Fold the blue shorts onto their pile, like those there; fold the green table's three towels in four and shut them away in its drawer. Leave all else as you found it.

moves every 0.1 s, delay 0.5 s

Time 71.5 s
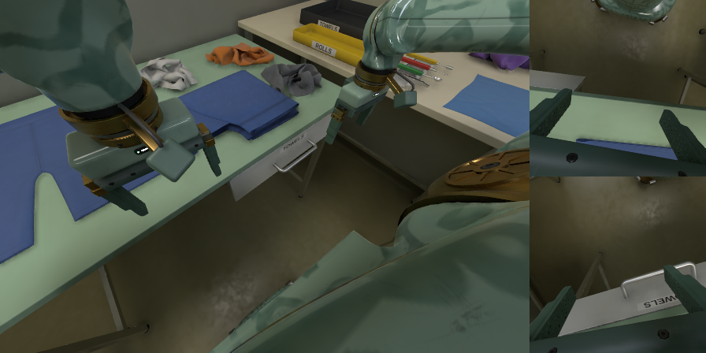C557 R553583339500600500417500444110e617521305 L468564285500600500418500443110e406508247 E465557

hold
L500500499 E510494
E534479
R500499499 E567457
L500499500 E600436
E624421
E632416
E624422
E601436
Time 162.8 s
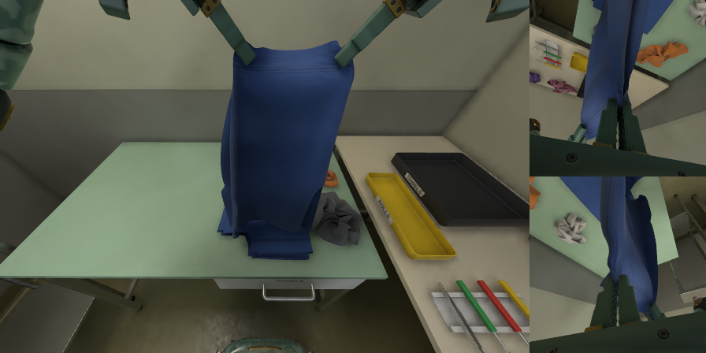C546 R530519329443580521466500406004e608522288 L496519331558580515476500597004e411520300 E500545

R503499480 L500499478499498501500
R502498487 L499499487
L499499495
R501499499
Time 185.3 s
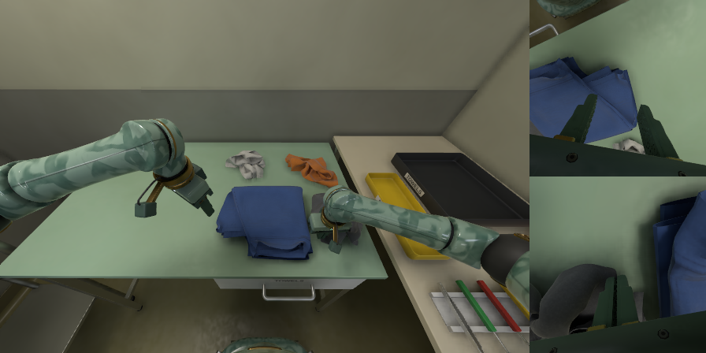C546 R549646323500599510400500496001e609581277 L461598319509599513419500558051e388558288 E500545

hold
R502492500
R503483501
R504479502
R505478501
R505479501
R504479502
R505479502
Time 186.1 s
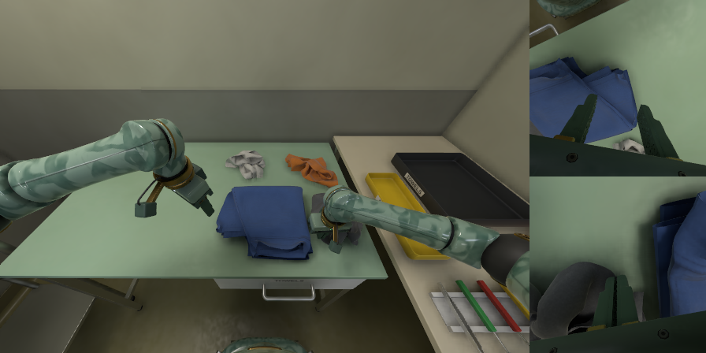C546 R550644323499599510400500496001e610579278 L461598319509599513419500558051e388558288 E500545

R504481501
R502488500
hold
R500499500
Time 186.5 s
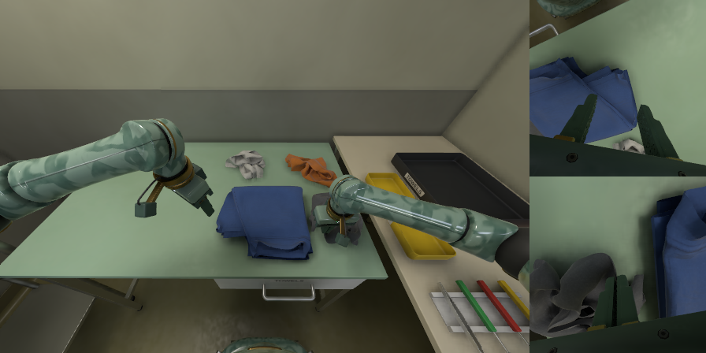C546 R551636323499599510400500496001e612576278 L461598319509599513419500558051e388558288 E500545

hold
hold
R504484505503496501500
R508468510505491501500
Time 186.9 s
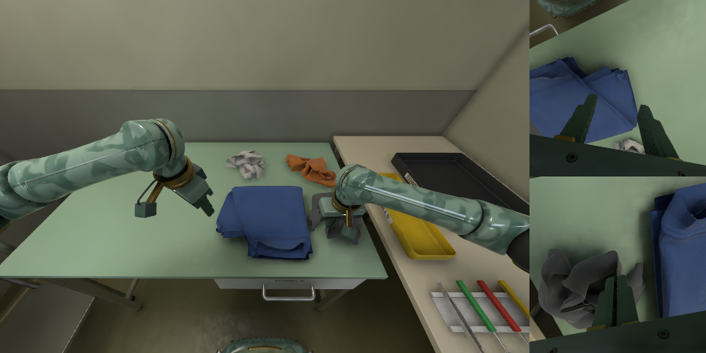C546 R553629324499599510400500496001e613572279 L461598319509599513419500558051e388558288 E500545

R510461511505489501500
R510460511505489501500
R509461511505489502500
R509460510505489502500
R508460510505490501500
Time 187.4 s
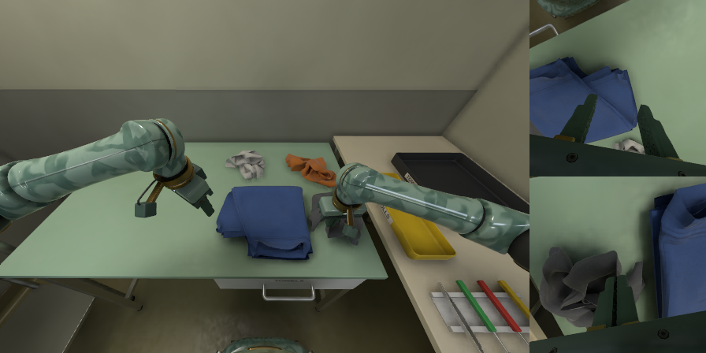C546 R554625325498599513400499492001e616569278 L461598319509599513419500558051e389558288 E500545

R507459510506490501500
R506459509506490501500
R504459508505489502500
R503458508505489502500
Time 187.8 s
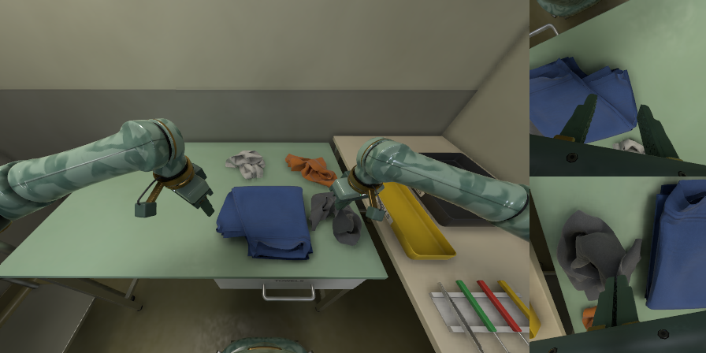C546 R558608330493598520403498476001e620561277 L461598319509599513419500558051e388558288 E500545

R502458508505490502500e501489502
R501458507505489503500
R500458507505489504500
R500456507505489505500
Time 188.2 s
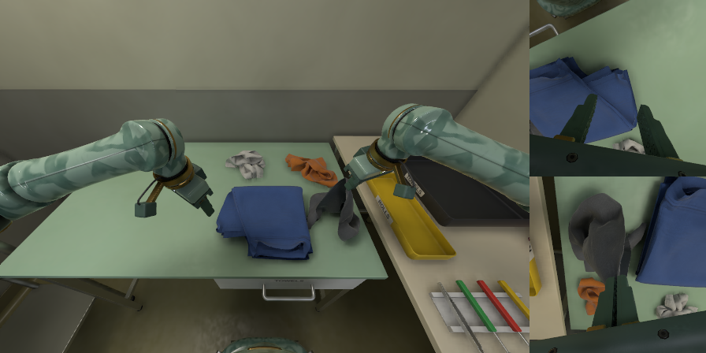C546 R561590334488596527408499461001e622554276 L461598319509599513419500558051e388558288 E500545

R500456506505488506500
R500456506505488506500
R500456506505489506500
R500456506505489506500
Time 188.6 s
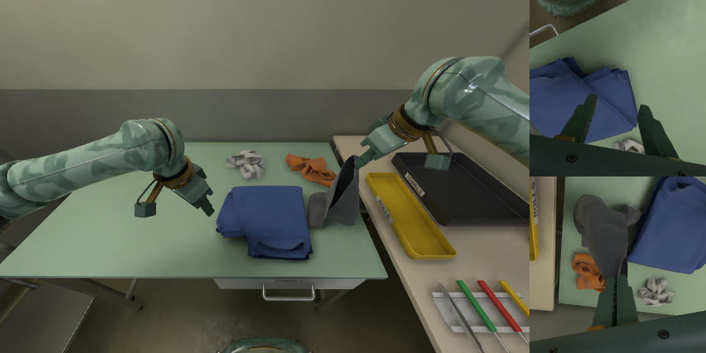C546 R562572337480593531415499447001e623548276 L461597319509599513419500558051e388558288 E500545

R500455506505488506500
R500454505505488506500
R499454505505489505500
R499454505505489505500
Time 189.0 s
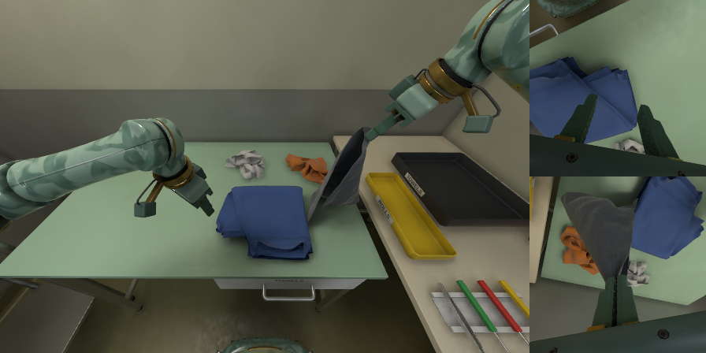C546 R562553340467588533426497433001e622543278 L461597319509599513419500558051e388558288 E500545

R499453504505489506500e485480513
R500453504505489506500
R500453504505488506500
R499453503505489506500
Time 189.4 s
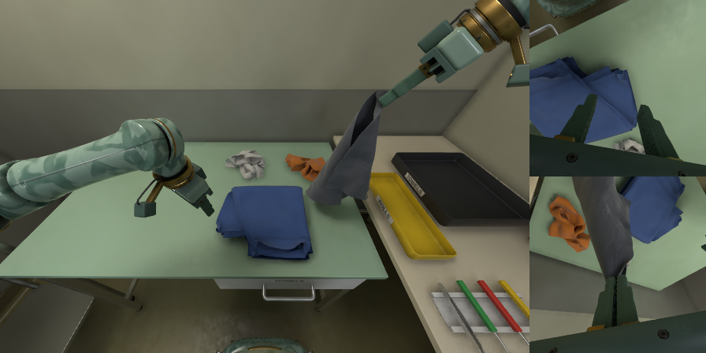C546 R562536342455583532437496422001e620538280 L461597319509599513419500558051e388558288 E500545

R499455502505490505500
R500472501503494503500
R500490500
hold
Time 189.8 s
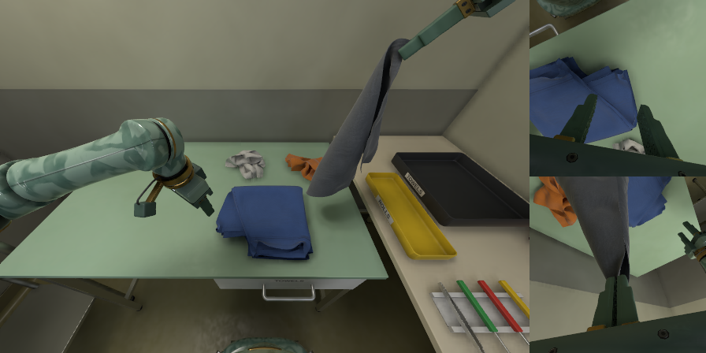C546 R562516344443577530451498413001e614529285 L461597319509599513419500558051e388558288 E500545

hold
hold
hold
hold
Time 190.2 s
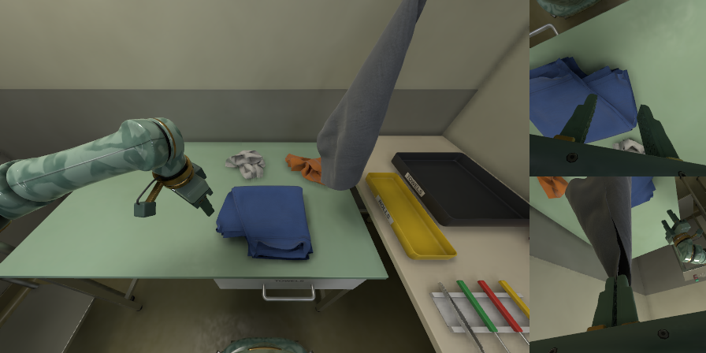C546 R562499345434571525465500406001e607517288 L461597319509599513419500558051e389558288 E500545

hold
hold
R500499499500499500500
hold
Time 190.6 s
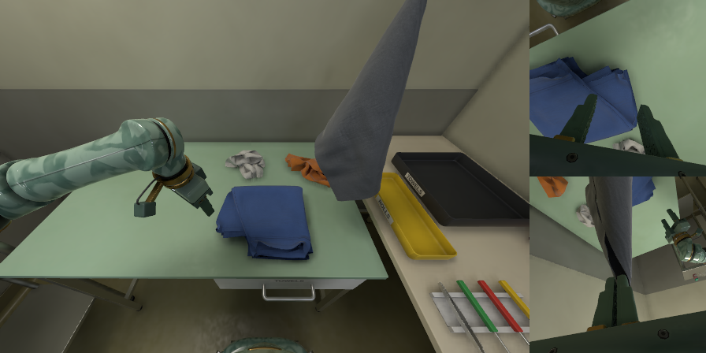C546 R562499345434571525464500407001e607518288 L461597319509599513419500558051e388558288 E500545

hold
hold
hold
B500502500
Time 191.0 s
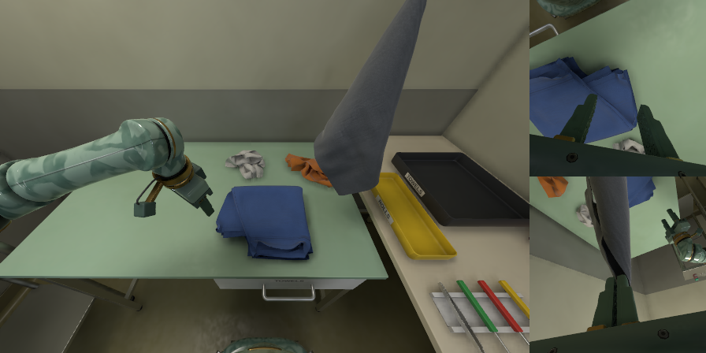C546 R562499345434571525464500407001e607518288 L461597319509599513419500558051e388558288 E500545

B500508500
B501517500
B502528500
B502538501
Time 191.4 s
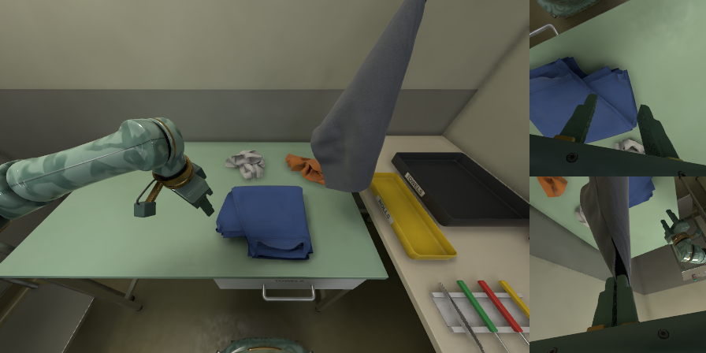C546 R562499345434571525465500406001e606517288 L461597319509599513419500558051e388558288 E500545

B502547501
B502553501
B503557500
B503560500
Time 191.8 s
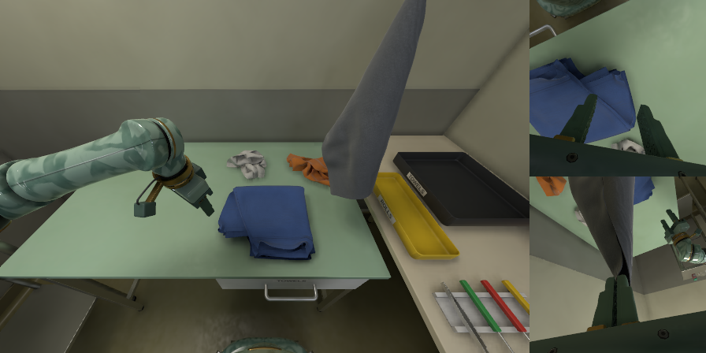C546 R562499345434570525465500406001e604517288 L461597319509599513419500558051e386558288 E500545

R499500500 B503560501
B503559501
B503556501
B502551500
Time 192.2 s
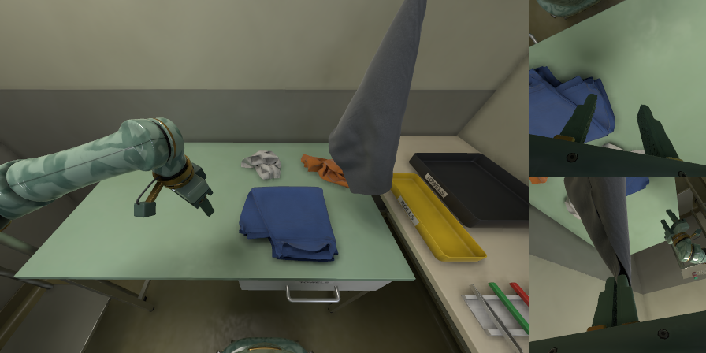C546 R562499345434571525465500406001e606517288 L461597319509599513419500558051e388558288 E500545

B502544500
B502535501
B501527501
B501516500
